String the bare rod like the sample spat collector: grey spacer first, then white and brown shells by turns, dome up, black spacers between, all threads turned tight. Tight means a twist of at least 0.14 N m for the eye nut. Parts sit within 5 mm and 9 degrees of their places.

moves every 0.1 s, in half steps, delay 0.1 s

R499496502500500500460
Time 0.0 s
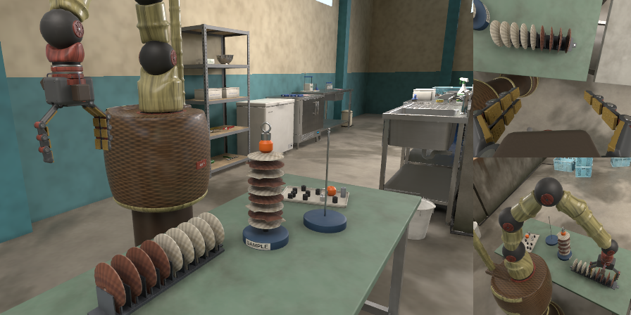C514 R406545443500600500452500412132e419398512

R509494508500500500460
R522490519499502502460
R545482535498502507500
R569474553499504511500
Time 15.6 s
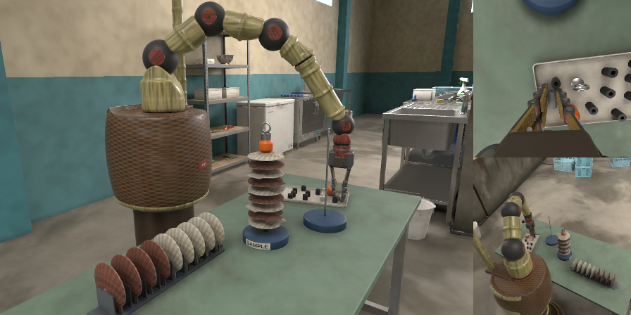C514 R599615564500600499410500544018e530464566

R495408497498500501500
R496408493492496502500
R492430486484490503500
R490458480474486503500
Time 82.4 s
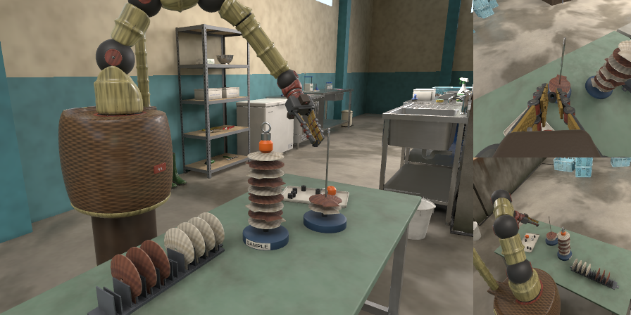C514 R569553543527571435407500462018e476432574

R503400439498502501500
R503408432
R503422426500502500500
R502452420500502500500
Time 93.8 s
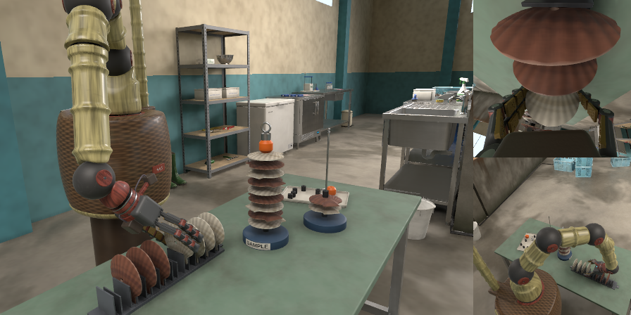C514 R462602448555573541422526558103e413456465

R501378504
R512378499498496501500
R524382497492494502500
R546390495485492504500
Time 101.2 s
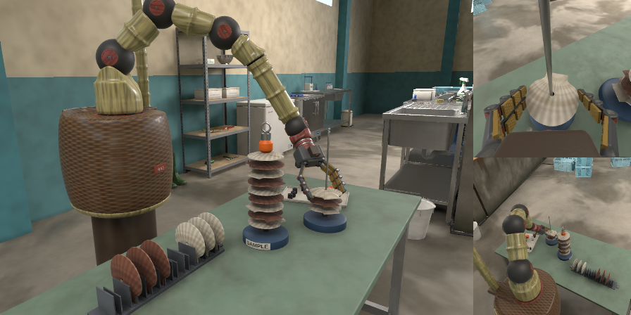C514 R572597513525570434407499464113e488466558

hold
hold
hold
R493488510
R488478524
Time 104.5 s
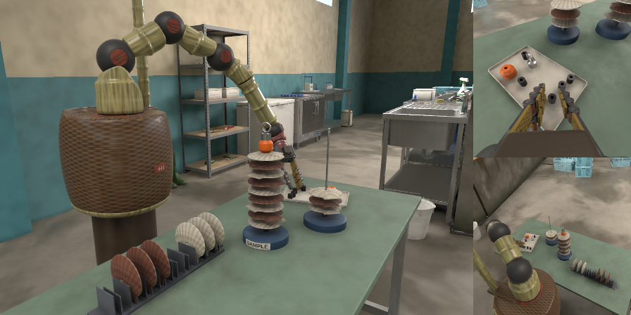C514 R560613588524571433406499465030e482483603

R496500499
hold
R498496499500498500479
hold
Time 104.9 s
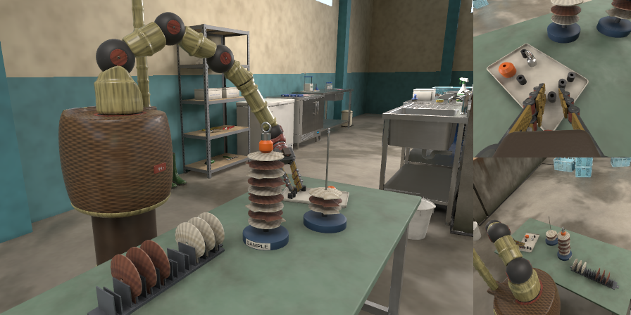C514 R559615588524571434406499465030e482485603

R498496499
hold
hold
hold
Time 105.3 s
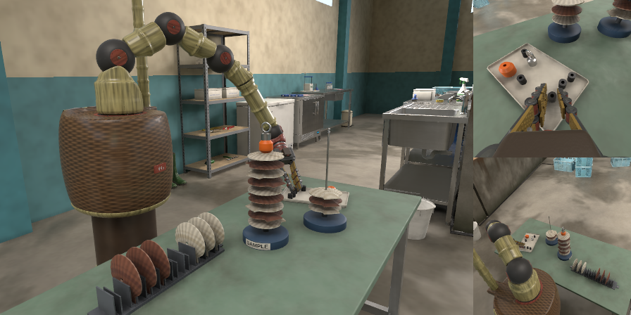C514 R559615588525571434407499464020e482485603

hold
hold
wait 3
R498480499
R498460499
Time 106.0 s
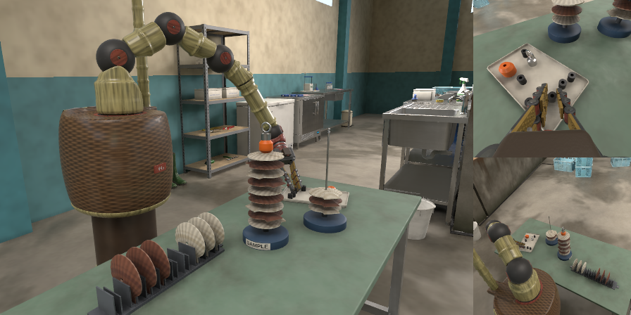C514 R559615588525571434407499464019e482485603

R499428496
R499404488500502500500
R502392472
R503394453
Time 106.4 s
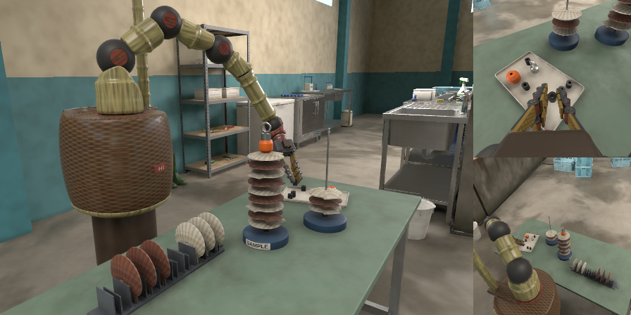C514 R560603587525571434407500464019e480473602

R506402436
R510404426
R509410424
R509410424
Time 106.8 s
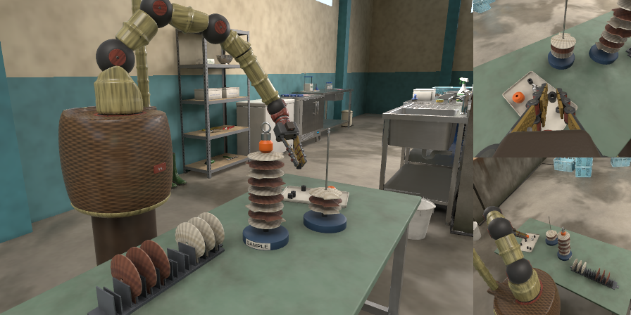C514 R562581574525571434407500464019e478452591

R509408424
R509408424
R507410425
R507410423
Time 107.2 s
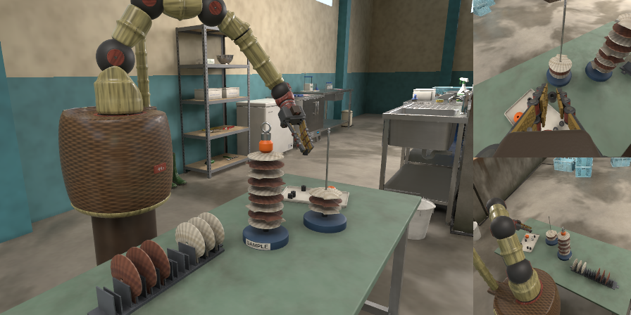C514 R564565560525571434407500464019e475441583

R509408422
R509408424
R509410424
R509412424
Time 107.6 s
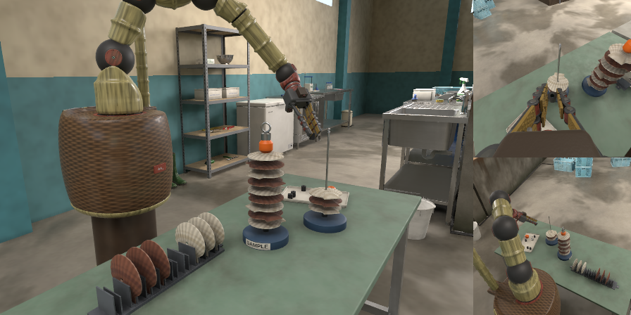C514 R566547545525571434407499464019e471429574

R509420416500498500500
R510432412
R510458412
R508484419
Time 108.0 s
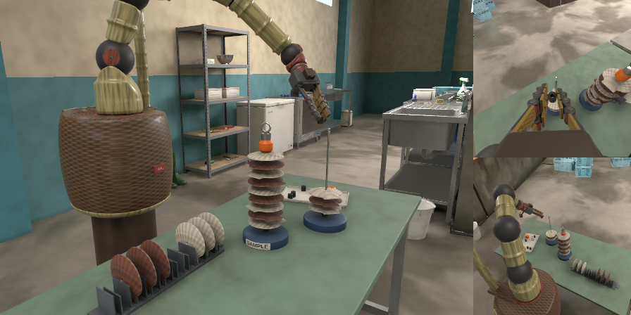C514 R569532528525571435407499463019e466420564

R505504440
R504504463498500499500
R499500482
R497498490
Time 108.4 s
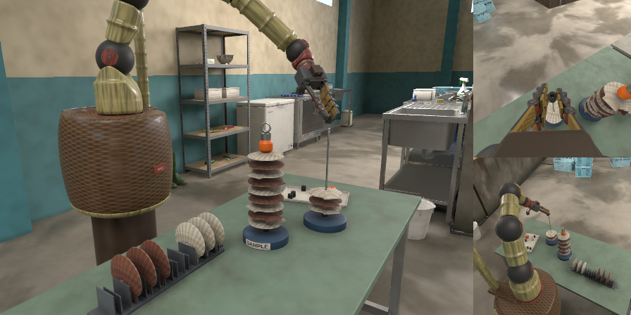C514 R571531515525571434407499464019e467421559

hold
hold
hold
R498506499
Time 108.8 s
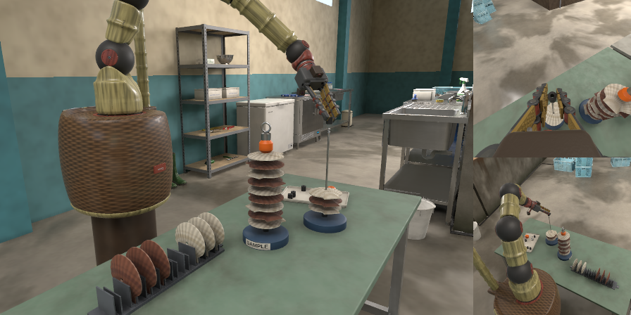C514 R571531514525571434407499464019e468421558

R496516499
R496520499
R496516499
R498508499
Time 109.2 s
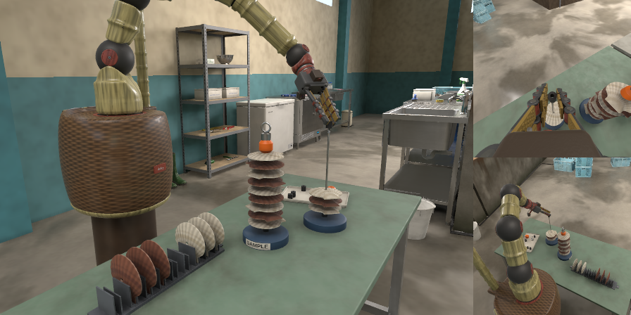C514 R571535514525571434407499464019e469423558

R496502499
hold
hold
R498512499
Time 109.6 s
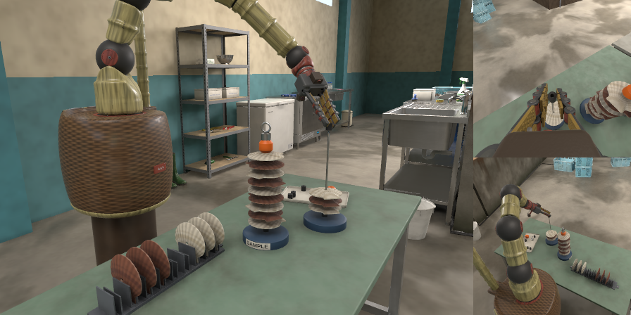C514 R571536514525571434407499464019e469423558

R498532499
R496564499
R496586499e540558501
R496604499e548570501
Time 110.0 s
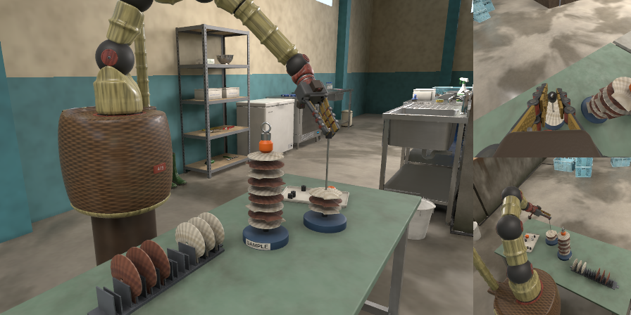C514 R571548514525571434407499464019e474431558

R496608501
R494608502
R494604500
R496594499
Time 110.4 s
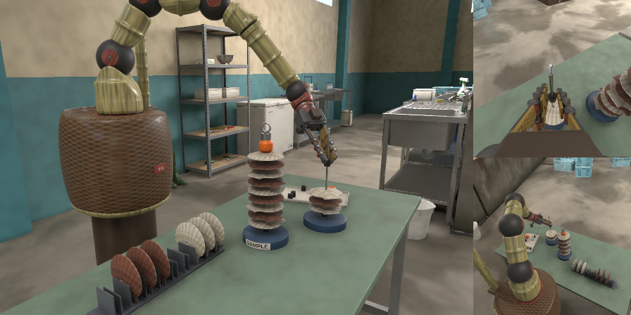C514 R571568514525570433407499464019e480441559

R496584499
R496558499
R496536499502500499511
R496512501
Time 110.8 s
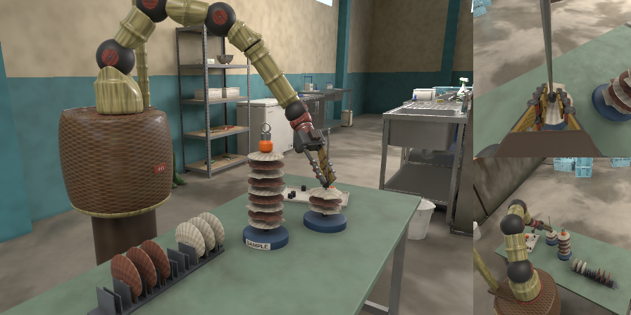C514 R571584514525570434407499464019e484455559

hold
hold
hold
R498498499
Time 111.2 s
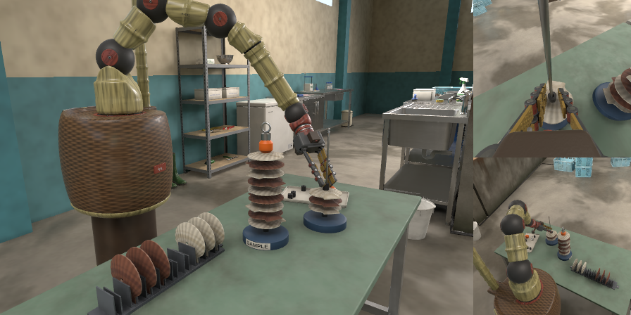C514 R571585514525571434407499464030e484456558

hold
hold
hold
R491488513
R484478530
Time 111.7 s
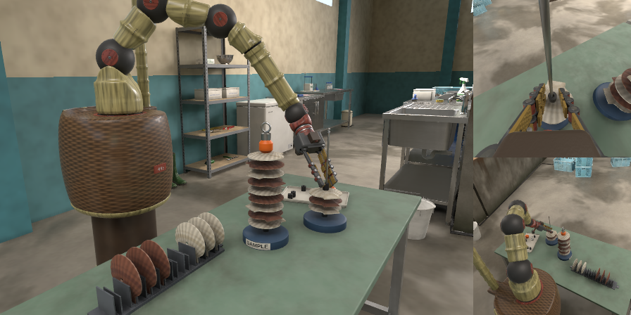C514 R571585514525571434407499464030e484456559

R473460556
R458450571500502500540
R431450564505508503540
R405458544512514507540
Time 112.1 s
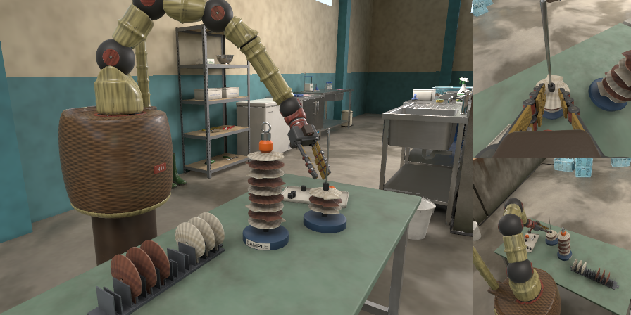C514 R565578526525571434407500464030e478446566

R390464524517520510540
R382470509520522511540
R380474502520522511540
R378474496521522508540
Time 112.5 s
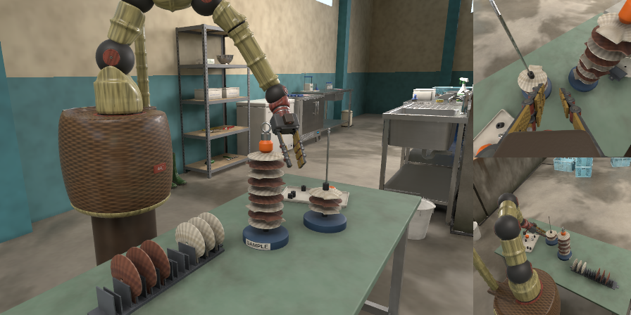C514 R546572530515578439403498474037e471435565

R377478492523522508540
R378480483526522509540
R380482474526522509540
R382484468527522507540
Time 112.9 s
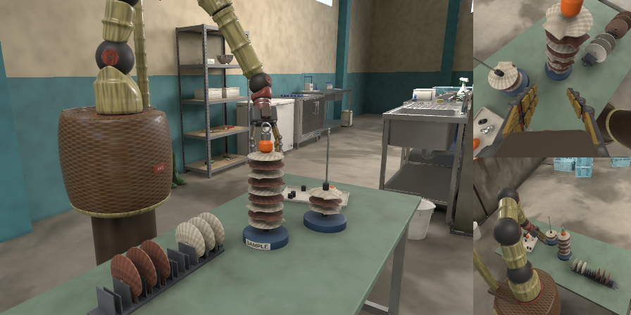C514 R522568529503587451401496487072e460421560

R384488459528522504540
R386492452528520502500
R390494444530520502500
R395496441529518500500
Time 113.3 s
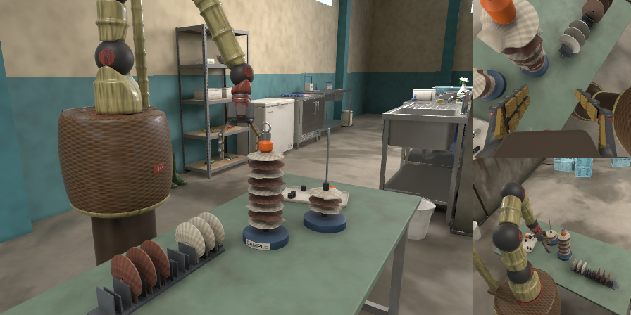C514 R496566520494596472400494501111e446409546

R401500433530518497500
R406504427530518495500
R412506419529516494500
R417510416529516494500
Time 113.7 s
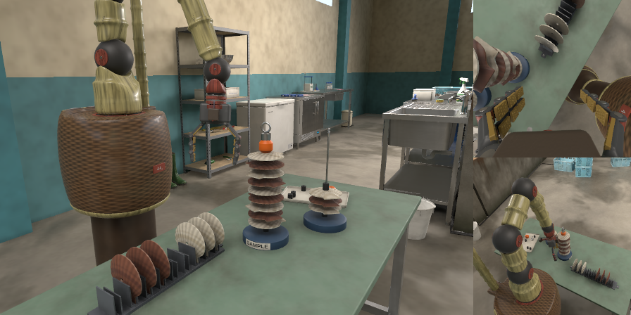C514 R479567507494599491401495511121e440405534

R420510413529516492500
R426512411526514490500
R430514408525514486500
R435516406525514484500
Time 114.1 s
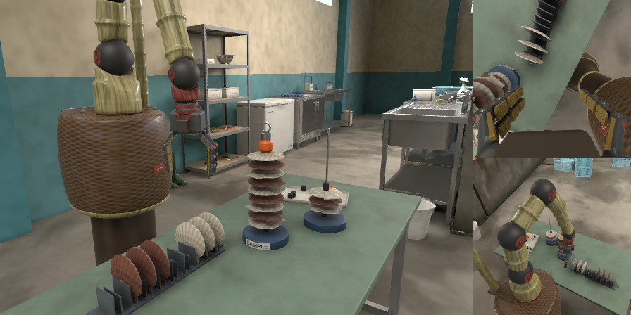C514 R463569489501599513402498522121e432406514

R440518403522514483500
R446520401520514484500
R450520400520516482500
R452522399519516480500
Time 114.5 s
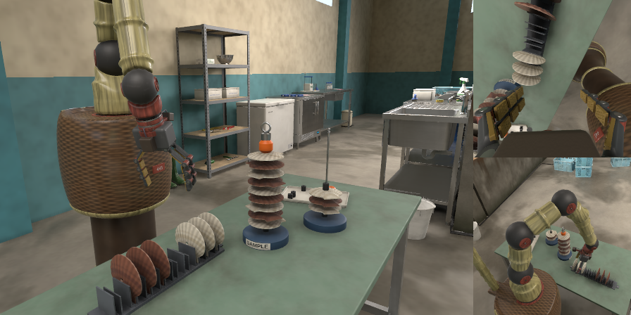C514 R451573469515594529405505532121e420416494

R453522397517514480500
R455522396513514480500
R462522397510516478500
R464522396510516478500
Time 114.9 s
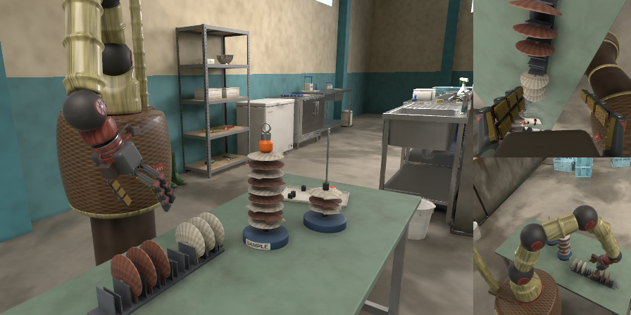C514 R440579444534585540411515544121e405434472

R466522397510516478500
R468522403508516479500
R476518426506512484500
R484510453503508489500
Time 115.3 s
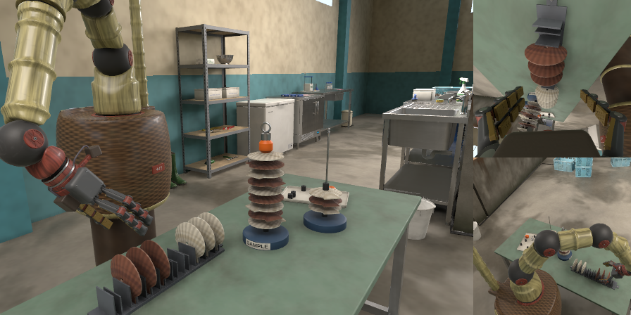C514 R434584425549576542419522554121e397448462

R494502481
hold
hold
hold
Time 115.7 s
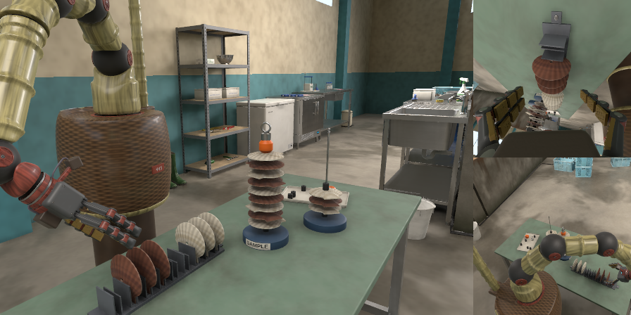C514 R432585418554573542422526557121e394455458

hold
hold
hold
hold
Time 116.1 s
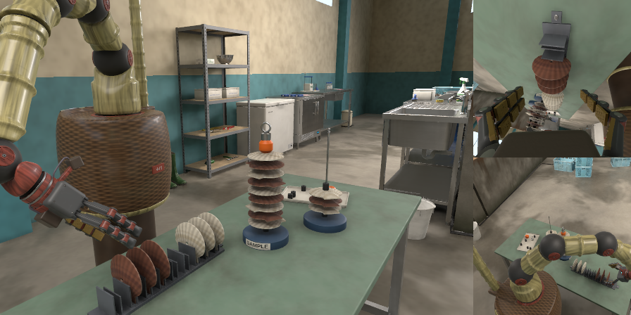C514 R432586419554573542422526557121e394455458

R502496506
R504496507
hold
hold
